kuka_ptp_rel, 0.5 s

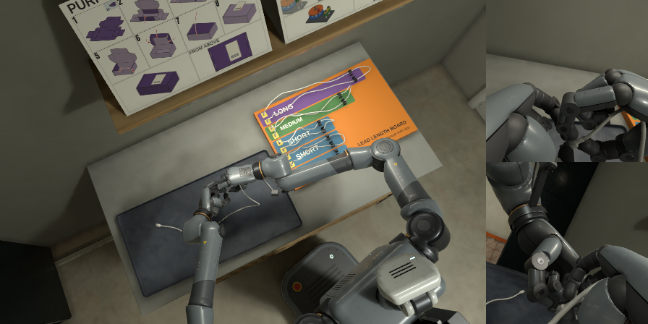R joints 58 39 -72 96 40 -9 43, 606 132 152, 15 60 -79, 53 62 57, 3, tips 18 32 106, 25 58 107, 6 44 74, -13 40 66. L joints 63 77 -74 108 108 -24 46, 601 134 142, -18 -75 -64, -98 9 17, 0, tips 17 -34 107, 25 -55 109, 6 -45 64, -14 -43 56. Torso joints 650. Base. Camera 286 218 1508, 25 -14 -96, -63 -77 -5

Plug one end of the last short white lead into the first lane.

R: GRIP(0.0)
R: SET_thumb({thumb_x 0.4, thumb_y 4.1, thumb_z 0.2})
R: SET_index({index_x -1.0, index_y -9.1, index_z -0.1})
R: SET_ring({ring_x 0.0, ring_y 0.9, ring_z 0.0})
